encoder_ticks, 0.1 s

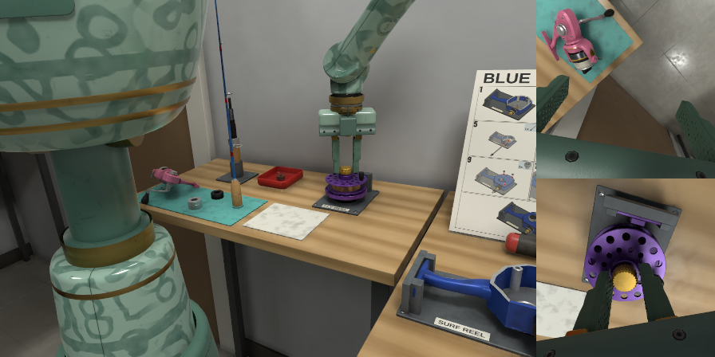R joints 44 64 -100 91 72 -47 -118, 277 -402 79, -1 1 -100, -11 -99 -1, 29. L joints 17 -4 -21 93 56 -140 76, 398 104 205, 0 0 -100, 0 100 0, 110. Torso joints 556. Base. Camera -516 -247 355, 94 1 -34, -1 -100 -7
2553,2773,906,3086,2871,1508,704,29,2238,2000,1809,3103,2686,452,2915,110,556,0,0,2048

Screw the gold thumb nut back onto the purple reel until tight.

2553,2774,906,3086,2873,1508,705,0,2238,2000,1808,3103,2686,452,2915,110,556,0,0,2048
